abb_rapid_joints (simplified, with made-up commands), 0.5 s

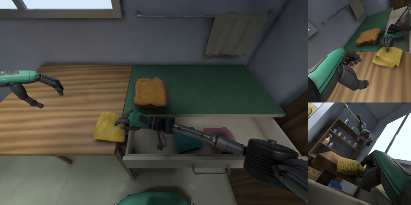R joints 48 21 -80 72 -4 40 47, 429 155 792, 7 85 -53, 4 52 85, 11, tips 16 29 123, 16 66 124, 6 44 73, -10 41 65, -21 40 58. L joints 35 96 -36 99 141 -56 -59, 445 375 962, 0 -26 -97, -65 74 -20, 60, tips 15 -9 125, 21 -84 125, 4 -84 125, -13 -84 121, -28 -87 109. Torso joints 237. Base. Head 0 41. Camera 141 0 1286, 66 0 -75, 0 -100 0
T_ROB_R: MoveAbsJ [48.3,20.7,-79.8,71.5,-4.1,40.2,47.4], v10, fine, tool0;
T_ROB_R: g_MoveTo 11.1;
T_ROB_R: Set_thumb [15.7,28.9,122.8];
T_ROB_R: Set_index [15.7,66.4,124.3];
T_ROB_R: Set_middle [6.2,43.6,72.7];
T_ROB_R: Set_ring [-9.9,40.5,64.6];
T_ROB_R: Set_little [-21.4,39.5,58.4];
T_ROB_L: MoveAbsJ [34.7,96.3,-35.9,99.2,140.9,-56.3,-59.2], v10, fine, tool0;
T_ROB_L: g_MoveTo 59.6;
T_ROB_L: Set_thumb [15.1,-9.4,124.6];
T_ROB_L: Set_index [20.9,-83.8,125.0];
T_ROB_L: Set_middle [3.9,-84.3,125.2];
T_ROB_L: Set_ring [-12.8,-84.3,121.3];
T_ROB_L: Set_little [-27.9,-86.8,109.4];
Set_torso [237.4];
Set_base [0.0,0.0,0.0];
Set_head [-0.1,41.2];

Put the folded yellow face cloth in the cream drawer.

T_ROB_R: MoveAbsJ [48.6,21.4,-79.8,73.1,-4.1,39.2,47.8], v20, fine, tool0;
T_ROB_R: g_MoveTo 0.0;
T_ROB_R: Set_thumb [18.1,56.5,113.8];
T_ROB_R: Set_index [20.3,37.3,114.1];
T_ROB_R: Set_middle [6.3,43.6,67.3];
T_ROB_R: Set_ring [-9.9,40.3,60.0];
T_ROB_R: Set_little [-20.4,40.3,55.2];
T_ROB_L: MoveAbsJ [34.7,96.3,-35.9,99.1,141.0,-56.3,-59.2], v10, fine, tool0;
T_ROB_L: g_MoveTo 60.0;
T_ROB_L: Set_thumb [15.0,-10.0,124.6];
T_ROB_L: Set_index [20.9,-83.6,125.0];
T_ROB_L: Set_middle [3.9,-83.9,125.2];
T_ROB_L: Set_ring [-12.7,-84.1,121.3];
T_ROB_L: Set_little [-27.6,-86.3,109.4];
Set_base [0.0,-0.2,0.0];
Set_head [-0.1,41.3];
